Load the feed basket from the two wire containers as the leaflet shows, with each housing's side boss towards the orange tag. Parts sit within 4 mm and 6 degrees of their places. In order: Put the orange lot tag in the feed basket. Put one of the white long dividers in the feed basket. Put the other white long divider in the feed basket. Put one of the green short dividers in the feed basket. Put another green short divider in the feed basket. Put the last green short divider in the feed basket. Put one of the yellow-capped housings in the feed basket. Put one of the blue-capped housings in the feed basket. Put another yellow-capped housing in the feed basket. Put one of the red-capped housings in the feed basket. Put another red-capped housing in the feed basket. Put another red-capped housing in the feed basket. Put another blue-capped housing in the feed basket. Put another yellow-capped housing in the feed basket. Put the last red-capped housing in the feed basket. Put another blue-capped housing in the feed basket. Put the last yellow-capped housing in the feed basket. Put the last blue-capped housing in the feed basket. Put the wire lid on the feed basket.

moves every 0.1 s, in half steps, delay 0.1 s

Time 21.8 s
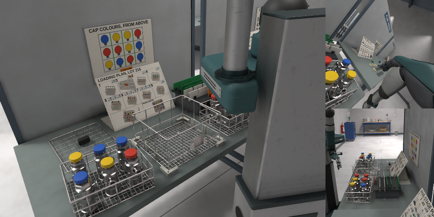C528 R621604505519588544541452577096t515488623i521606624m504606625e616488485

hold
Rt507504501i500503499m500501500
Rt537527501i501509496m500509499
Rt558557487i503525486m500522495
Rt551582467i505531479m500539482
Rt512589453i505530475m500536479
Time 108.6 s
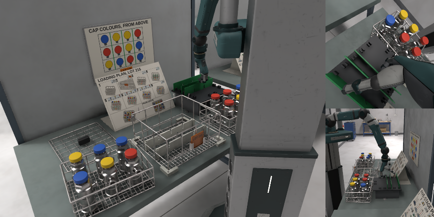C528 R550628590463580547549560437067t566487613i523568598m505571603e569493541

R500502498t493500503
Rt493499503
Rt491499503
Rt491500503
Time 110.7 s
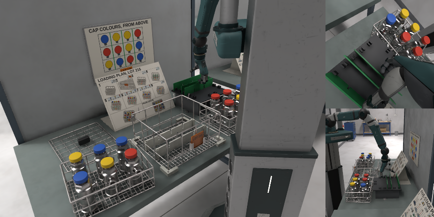C528 R550629590463580547549560437065t516489623i523568598m505571603e568493541

Rt496517503
Rt495514502
Rt497514502
Rt499513501
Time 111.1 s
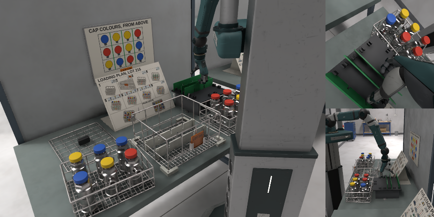C528 R550629590463580547549560437048t511506626i523568598m505571603e568493541

Rt501513501
Rt502513500
Rt502513500
Rt502513499
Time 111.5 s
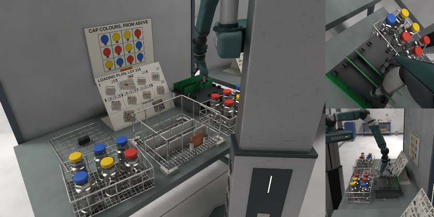C528 R550629590463580547549560437033t512521627i523568598m505571603e568493541

Rt502513499
Rt502513498
Rt502513498
Rt502511497
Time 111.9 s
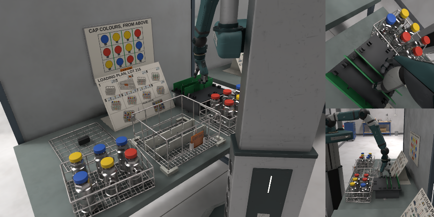C528 R550629590463580547549560437018t515537625i523568598m505571603e568493541

R502502499t501508498
R503506495t501505498
R506512491500498500500t501505498
R509518488
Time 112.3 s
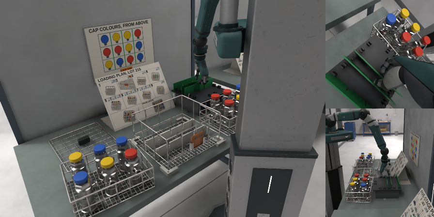C528 R551630589463580547550560438009t516545623i523568598m505571603e569493541

R509524490500498500500
R506528493
R503530497
R500530500
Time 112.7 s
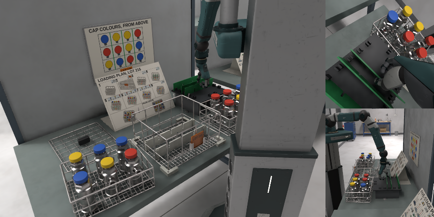C528 R552636588462580547550560438007t517547622i523568598m505571603e569498542

R500524500
R500520500
R500514500
R500506500
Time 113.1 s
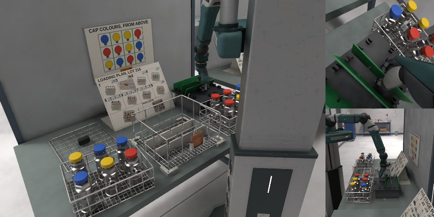C528 R552641588462580547550560438007t517547622i523568598m505571603e569503542

hold
hold
hold
R500500500t503514493
hold
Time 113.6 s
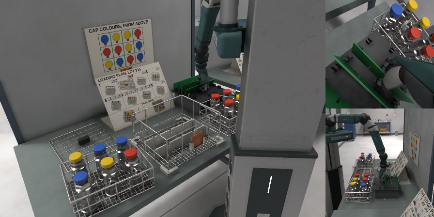C528 R552641588462580547550560438007t517547622i523568598m505571603e569503542

Rt503514492
Rt503513491
Rt503513491
Rt503512491
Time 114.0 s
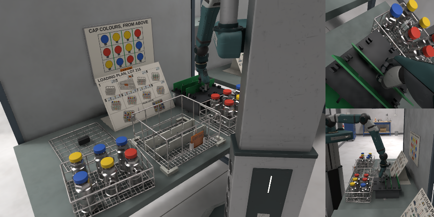C528 R552641588462580547550560438000t519559616i523569598m505571603e569503542

Rt503512491
hold
Rm500498501
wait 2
R500496500
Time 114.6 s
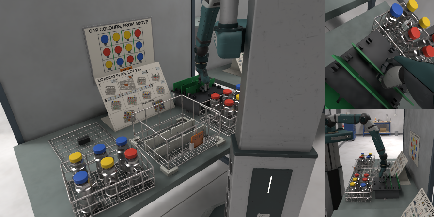C528 R552641588462580547550560438000t520560615i523569598m505572603e569503542

R500492500
R500480500
R500464500
R500446500
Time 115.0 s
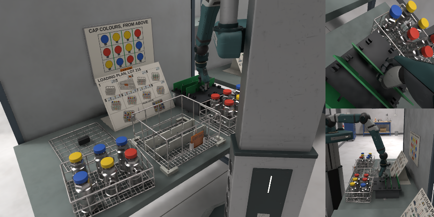C528 R552638588462580547550560438000t520560615i523569598m505572603e569499542

R500430500
R499422498500498500500
R496420491
R488436474500492500500
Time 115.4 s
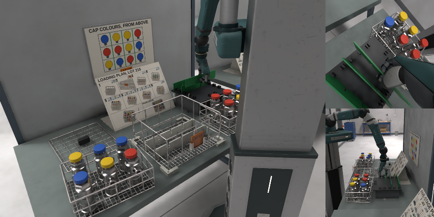C528 R552625588462580547551561439000t520560615i523569597m505571603e569487540

R478456455500484500500
R467476434500478500500
R458490420500472500500
R456496411500470500500
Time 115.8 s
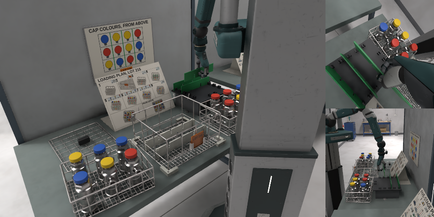C528 R546614576456579542558561446000t520560615i523570597m505571603e564474533

R455498408500468500500
R455500408500466500500
R453502408500464500500
R452500410500462500500
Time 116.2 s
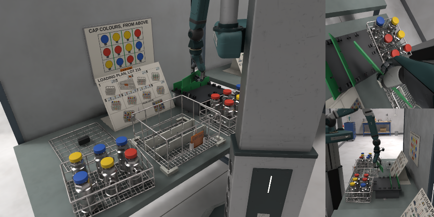C528 R535614555447579530570561462000t520560615i523570597m505571603e554470525

R455500408500462500500
R455500408500462500500
R454500410500460500500
R452500410500460500500
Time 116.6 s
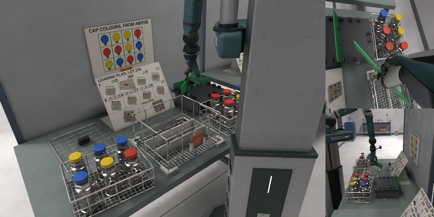C528 R524614534440579513578561484000t520560615i523570597m505571603e544468515

R452500410500460500500
R452500410500458500500
R452500410500456500500
R452498410500458500500
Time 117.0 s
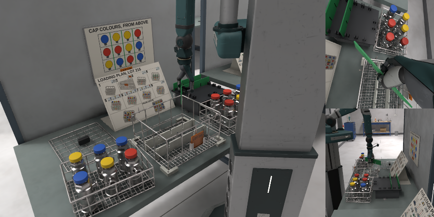C528 R514614514439579494579561509000t520560615i523570597m505571603e534468501

R453498408500458500500
R450500409500458500500
R450500409500458500500
R452500412500460500500
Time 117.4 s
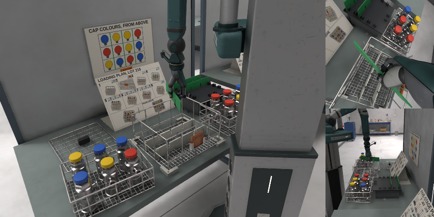C528 R503614493444579476572561533000t520560615i523570597m505571603e527468486

R455502417500462500500
R462506431500468502500
R472508448500476502500
R484508471500486500500
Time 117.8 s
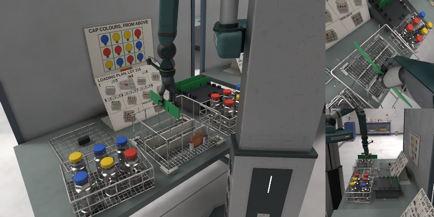C528 R494615476452579462561561551000t520560615i523570597m505571603e523470474

R495506488
hold
hold
hold
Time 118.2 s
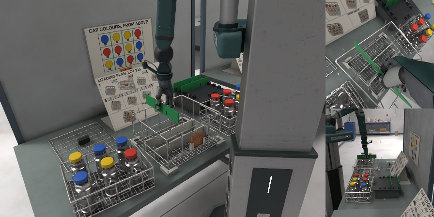C528 R493616473454579460559561553000t520560615i523570597m505571603e522471473

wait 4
R500504500
R500510500
R500520500500498498500
R500530498499498496500
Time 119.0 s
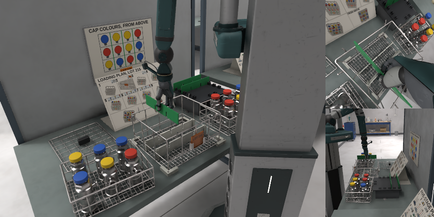C528 R493619473455579460559561554000t520560615i523570597m505571603e521473473

R500540500
R502548500
R502556500500498500500
R500562500
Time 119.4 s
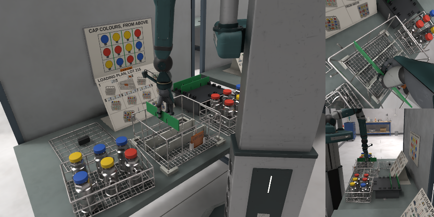C528 R493628473456580459559560554000t520560615i523570597m505571603e519480473

R500566500
R502568500
R502564500
R502554500
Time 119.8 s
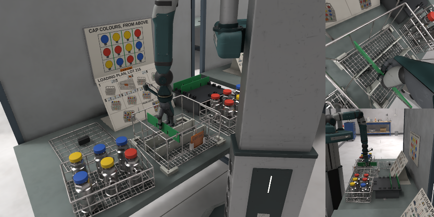C528 R493644473456580459559560554000t520560615i523570597m505571603e515498474

R500536500
R500518500
hold
hold
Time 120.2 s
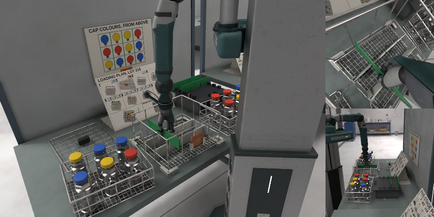C528 R493649473456580459559560554000t520560615i523570597m505571603e515503474

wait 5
R500502498
R502504499500502500500
R502506499
R502508499
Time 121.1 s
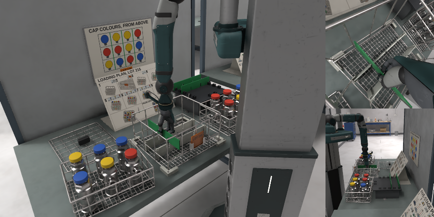C528 R493650473456580460559560554000t520560615i523570597m505571603e515503474

R502510500
R500510500
R500510500
R500510500
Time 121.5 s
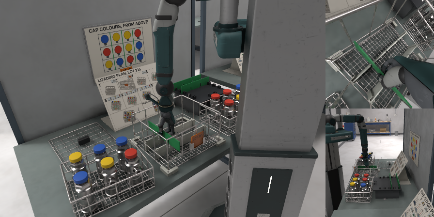C528 R493652473456580459559560554000t520560615i523570597m505571603e515506474

R500510500
R502510500
R500510500
R500510500
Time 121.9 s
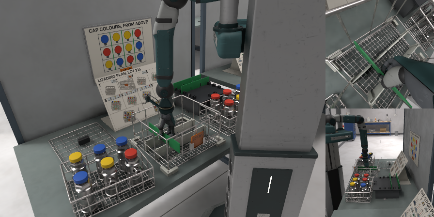C528 R493654473456580459559560554000t520560615i523570597m505571603e515508474

R500510500
R502510500500500498500
R502510500
R500510500
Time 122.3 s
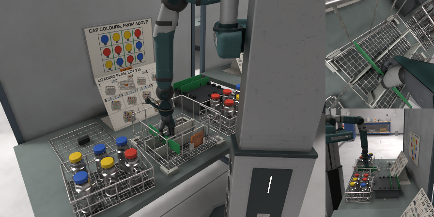C528 R493657473457580459560559554000t520560615i523570597m505571603e515510474

R500510500
R500510500
R500510500
R500510500
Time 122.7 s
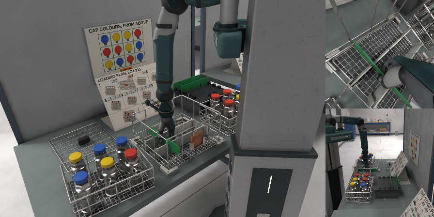C528 R493659473457580459560559554000t520560615i523570597m505571603e515513474

R500510500
R500510500
R502512500
R502512500
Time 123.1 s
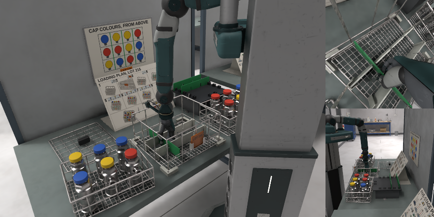C528 R493662473457580459560559554000t520560615i523570597m505571603e515515474

R500508500
R500506498
hold
R500502500
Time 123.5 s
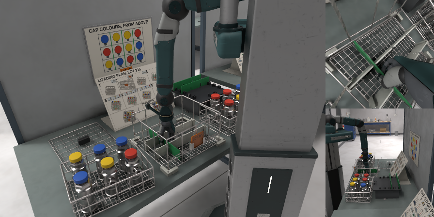C528 R493663472457580459560559554000t520560615i523569597m505571603e515517474

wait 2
Rt496486507i500499500m500499500
hold
Rt495486506
Rt497490504i500501500m500501500
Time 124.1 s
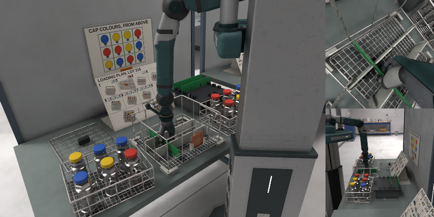C528 R493664473457580459560559554005t517549621i523569597m505571603e515517474

R500498500500500500500t500498501
Rt501501500
Rt501503499
hold
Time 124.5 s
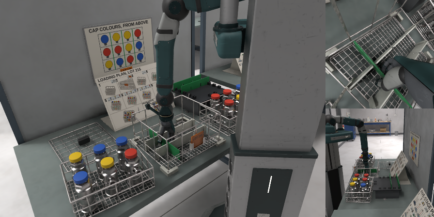C528 R493664473457580459560559554009t517546622i523570597m505571603e515517474

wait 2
R501498502
R503494503
R503488503
R503478503
R504466501
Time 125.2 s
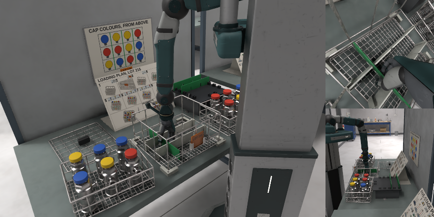C528 R494662473457580459560559554009t517547622i523570597m505571603e515514474

R502452500
R500436500
R500420500
R500410500500500500500
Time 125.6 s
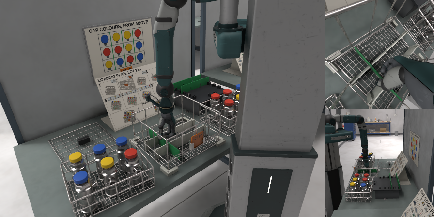C528 R494650473456580459560560554009t517547622i523570597m505571603e515500474

R500404500
R502404500500502500500
R504410509500504502500
R509422521500508502500
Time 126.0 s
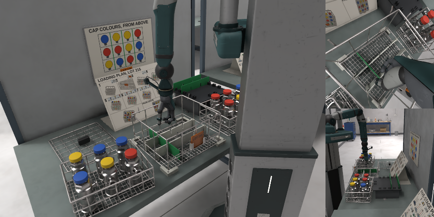C528 R494629474455580460560560553009t517547622i523570597m505571603e519480474

R518444542500516500500
R527468564500526500500
R535488581500532500500
R539498590500536500500
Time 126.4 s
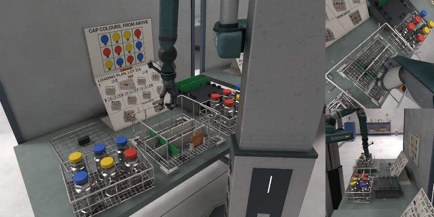C528 R499618485449580467567560543009t517547622i523570597m505571603e524472484

R541500593500538500500
R541500593500540500500
R541500593500540500500
R541500593500538500500
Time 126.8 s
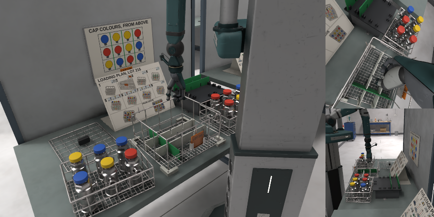C528 R507618506442580484577560522009t517547622i523570597m505571603e531472500

R539500592500538500500
R538500594500538500500
R538500594500538500500
R539500592500536500500
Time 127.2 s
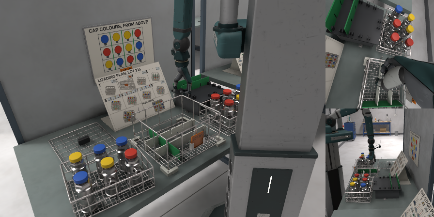C528 R515618525440580499580560502009t517547622i523570597m505571603e538472510

R541500593500536500500
R541500593500534500500
R538500594500534500500
R536500594500534500500
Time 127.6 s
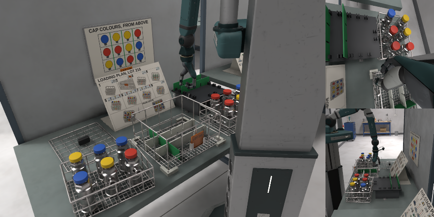C528 R525618548442580516577560478009t517547622i523570597m505571603e550475524

R536500594500532500500
R538500594500530500500
R538500594502528500500
R538500594502528500500
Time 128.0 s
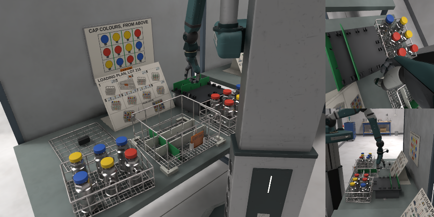C528 R534618570448580529570560460009t517547622i523570597m505571603e559479532

R536500594500528500500
R535504589500526500500
R532516580502522500500
R525530564502516500500
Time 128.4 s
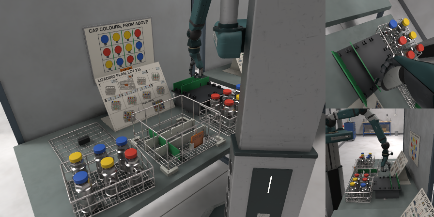C528 R542619590455580539560560447009t517547622i523570597m505571603e566487539

R517542539500510500500
R508544518500506500500
R502532507
R500518500
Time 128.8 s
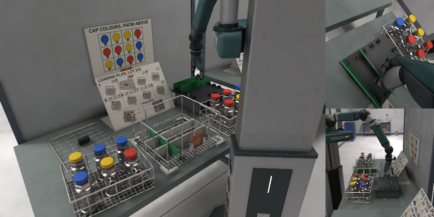C528 R545628598458580542557560443009t517547622i523570597m505571603e568497541

hold
hold
hold
hold
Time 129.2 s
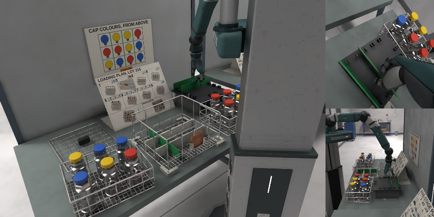C528 R545629598457580542557560443009t517547622i523570597m505571603e568498541

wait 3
R500504500
R500508500
R500516500
R502522500
R502526500502500500500
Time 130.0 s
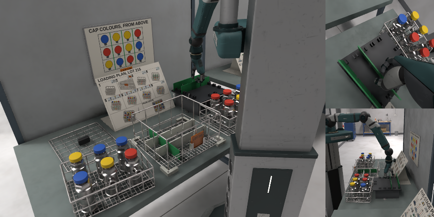C528 R545632598458580542557560443009t517547622i523570597m505571603e568501541

R500528498
R500528500
R500528500
R500522500
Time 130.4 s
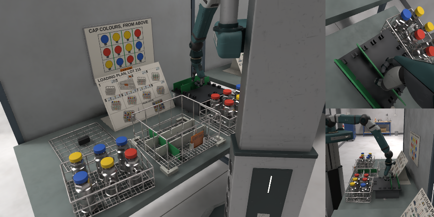C528 R545637598457580543557560444009t517547622i523570597m505571603e568506542

R500516498
R500510500
hold
hold
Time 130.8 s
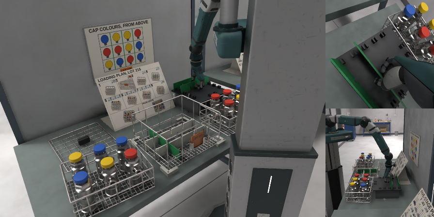C528 R545641598457580543557560444009t517547622i523570597m505571603e568510541

hold
hold
Rt503514493
hold
Rt503514493
